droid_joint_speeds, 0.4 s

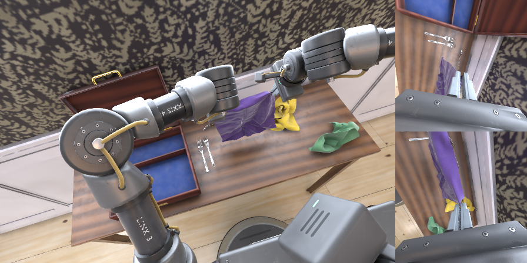R joints 138 20 -112 111 -69 18 90, 531 -145 301, 38 0 -93, 93 -1 38, 3. L joints 137 10 -111 105 -68 19 94, 534 79 301, 38 0 -92, 92 -1 38, 7. Torso joints 608. Base. Camera 128 145 883, 51 -1 -86, -26 -95 -15

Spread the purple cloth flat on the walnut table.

[-0.03, -0.02, -0.03, -0.11, 0.01, -0.02, -0.10, 0.95, -0.03, -0.01, -0.04, -0.11, 0.01, -0.01, -0.09, 0.95, 0.000, 0.000, 0.000, 0.000]
